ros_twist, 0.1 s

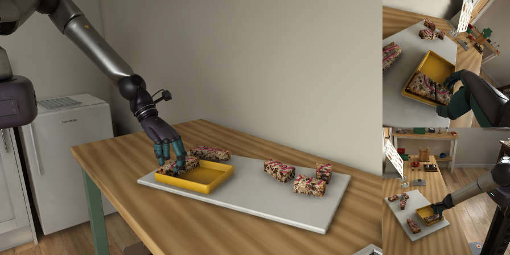R 459 -15 54, 0 0 -100, 23 -97 0, 52, tips 15 13 125, 23 80 125, 7 80 125, -10 41 63, -22 39 58. Camera 72 -752 386, 51 82 -27, 84 -55 -6

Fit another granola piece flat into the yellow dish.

twist: {linear: {x: 0.001, y: 0.000, z: 0.062}, angular: {x: 0.00, y: 0.00, z: 0.00}}
gripper: {position: 0.052}
thumb: {thumb_x: 0.000, thumb_y: 0.000, thumb_z: 0.000}
index: {index_x: 0.000, index_y: 0.000, index_z: 0.000}
middle: {middle_x: 0.000, middle_y: 0.000, middle_z: 0.000}
ring: {ring_x: 0.000, ring_y: -0.002, ring_z: 0.010}
little: {little_x: 0.000, little_y: 0.000, little_z: 0.000}
